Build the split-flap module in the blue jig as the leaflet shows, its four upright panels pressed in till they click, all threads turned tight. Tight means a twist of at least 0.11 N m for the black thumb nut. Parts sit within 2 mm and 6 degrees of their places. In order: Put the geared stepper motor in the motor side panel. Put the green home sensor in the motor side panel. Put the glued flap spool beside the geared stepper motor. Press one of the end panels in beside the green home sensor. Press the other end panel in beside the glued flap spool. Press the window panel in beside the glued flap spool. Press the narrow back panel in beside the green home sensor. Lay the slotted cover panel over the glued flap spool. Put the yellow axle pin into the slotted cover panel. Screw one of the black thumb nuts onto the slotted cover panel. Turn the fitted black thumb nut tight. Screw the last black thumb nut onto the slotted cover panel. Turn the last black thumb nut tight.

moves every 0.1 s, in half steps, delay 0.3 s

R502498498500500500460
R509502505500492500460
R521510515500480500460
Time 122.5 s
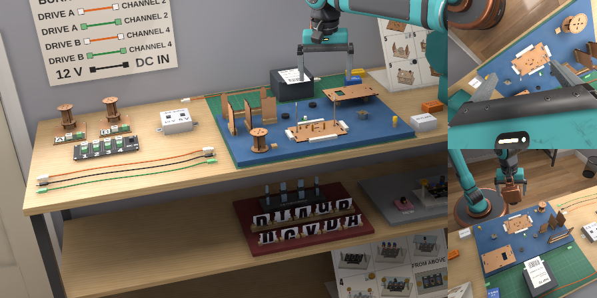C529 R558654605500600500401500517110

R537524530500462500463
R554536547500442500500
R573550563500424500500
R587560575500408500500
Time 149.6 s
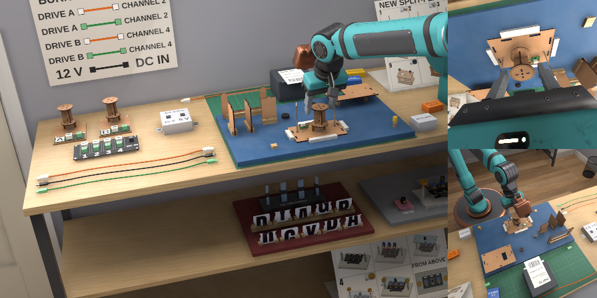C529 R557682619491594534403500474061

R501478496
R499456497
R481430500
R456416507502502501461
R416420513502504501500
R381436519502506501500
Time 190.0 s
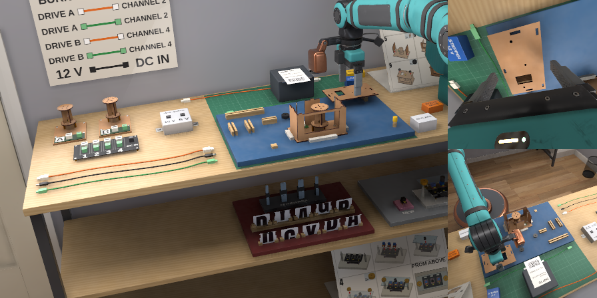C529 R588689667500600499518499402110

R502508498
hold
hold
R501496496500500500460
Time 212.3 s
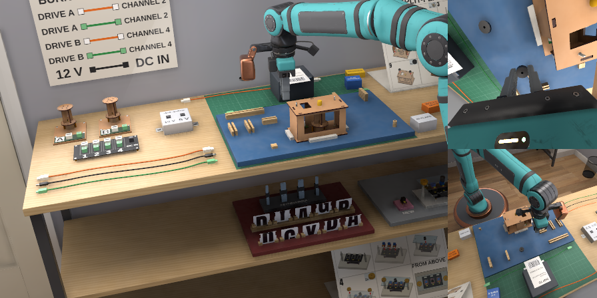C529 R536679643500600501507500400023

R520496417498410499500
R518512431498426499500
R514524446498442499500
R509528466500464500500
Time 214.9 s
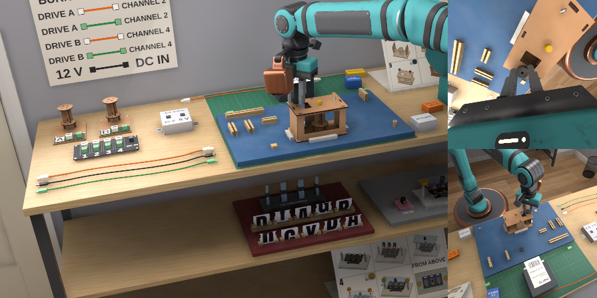C529 R541676619500600500582500443023

R502500496
hold
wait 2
R502500499500546500500
R502500499500590500500
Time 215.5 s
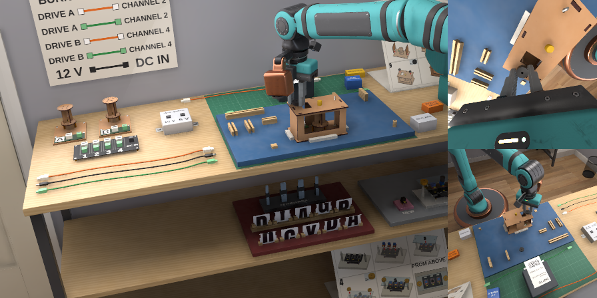C529 R541677619500600501582500443023

R502500499500626500500
R503500497500636500500
R502500497500640500500
R501500496500642500500
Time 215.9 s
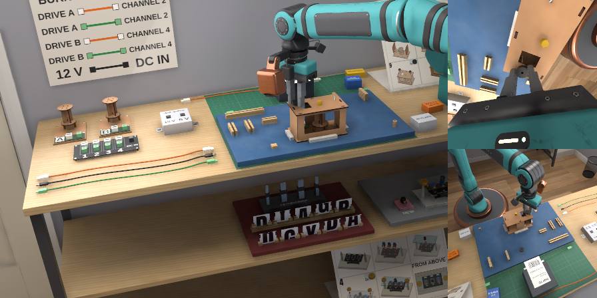C529 R541677619500600500562500422023

R503500496500642500500
R502500496500642500500
R501500498500642500500
R503502496500642500500
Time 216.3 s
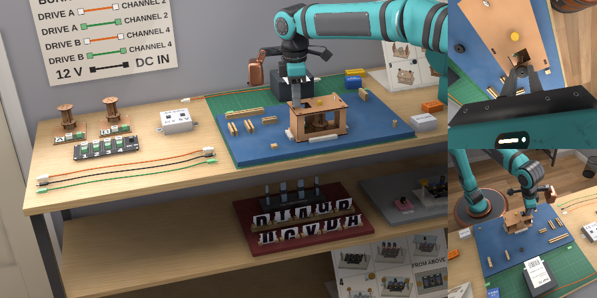C529 R541677619500600500486500401023

R502502496500640500500
R503500497500640500500
R501500498500640500500
R501500498500642500500
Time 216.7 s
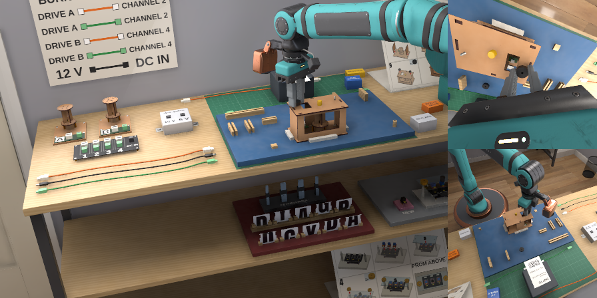C529 R541677619500600500418500442023

R500500498500642500500
R502500498500642500500
R501500498500642500500
R501500497500642500500
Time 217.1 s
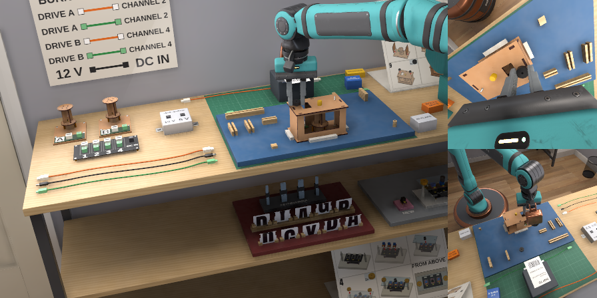C529 R541677619500600500402500519022

R500500497500642500500
R502500497499642502500
R502500496499642502500
R503500497499640502500
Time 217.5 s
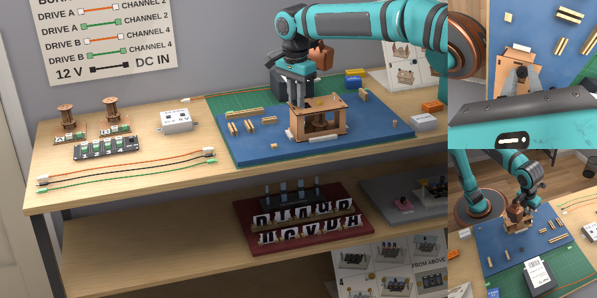C529 R541677619500600500447500585022

R502500498500630500500
R502500498498616500500
R501500497498580501500
hold
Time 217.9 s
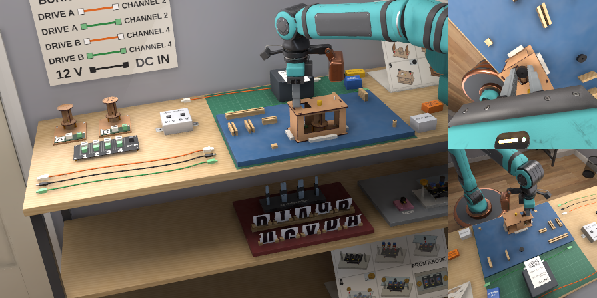C529 R541677619500600501525499597022

hold
hold
hold
hold
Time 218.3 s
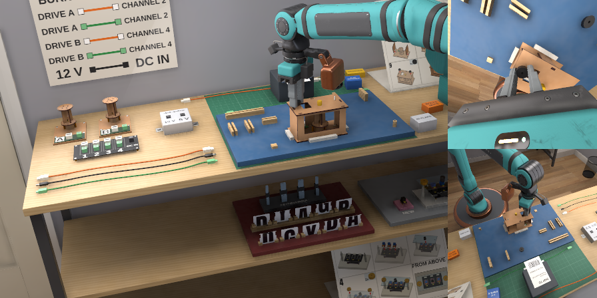C529 R541677619500600501563500578022

R500498497500456500511
R500496497500412500500
R500496497500376500500
R503496496500364500500
R503496497500362500500
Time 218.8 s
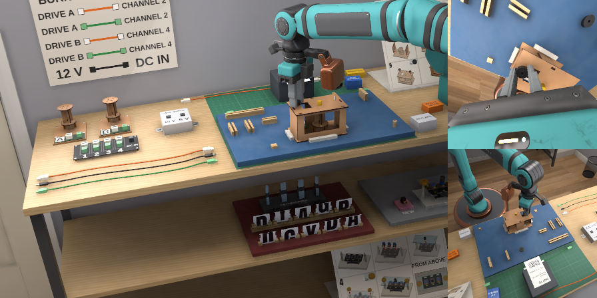C529 R541677619500600501560500580026

R502496498500362500500
R502496498502362500500
R501498498502362501500
R501498498503362499500
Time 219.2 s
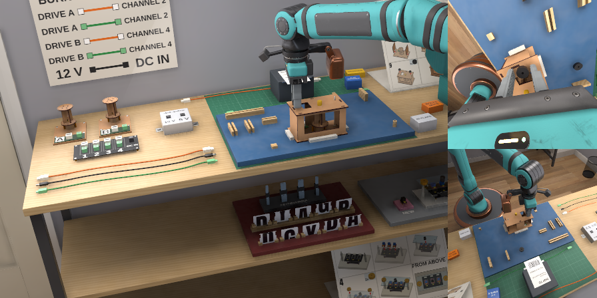C529 R541677619500600500490500600033

R501498498501362498500
R502496499500360500500
R503496496500360500500
R501496498501360502500
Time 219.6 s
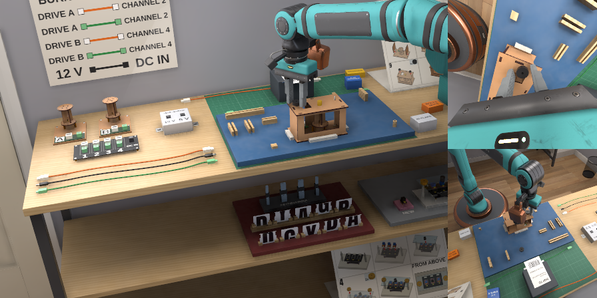C529 R541677619500600500422500562033

R502496498500362502500
R502498498500362502500
R503498499500362500500
R502498497502362501500
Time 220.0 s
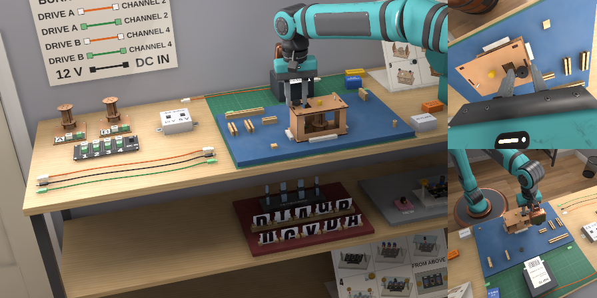C529 R541677619500600500401500486033

R501496499501362501500
R500496497500362500500
R501496497500362500500
R502498498500362500500
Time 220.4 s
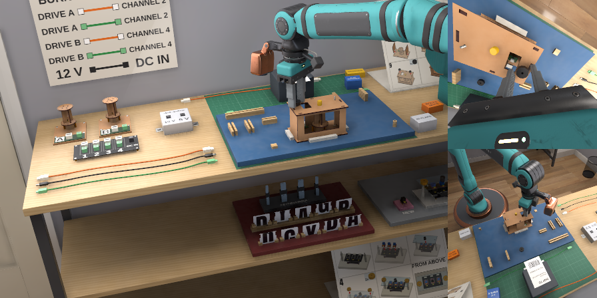C529 R541677619500600500441500419033

R502498498500362500500
R502498498500360500500
R501498498500360500500
R501496498500362500500
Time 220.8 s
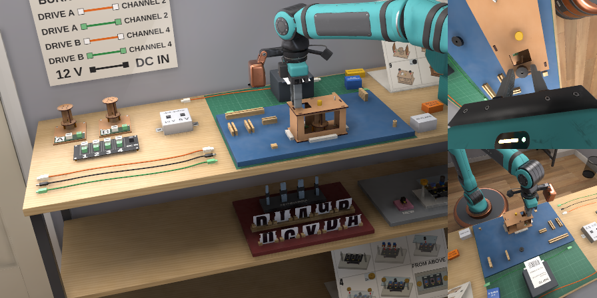C529 R541677619500600500518500402033

R501496499500362500500
R502496499500362500500
R501498497500362500500
R502498498500382500500
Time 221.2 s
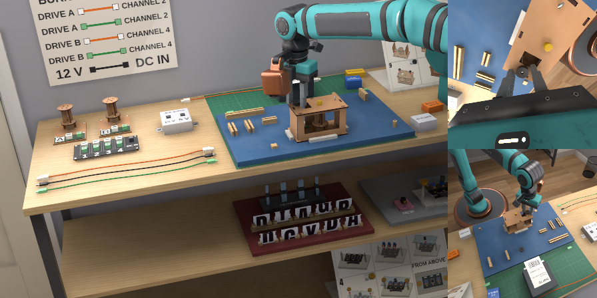C529 R541677619500600500583500445033

R502498498500424498500
R502496498500464498467
hold
hold
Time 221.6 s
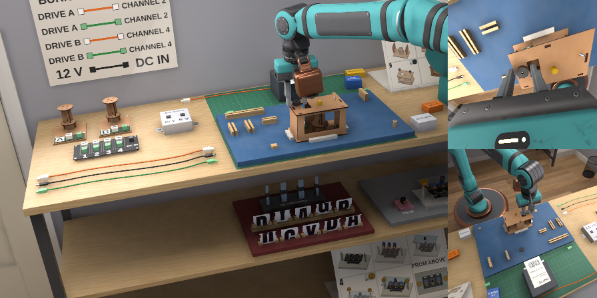C529 R541677619499600500598501519033

hold
hold
hold
hold
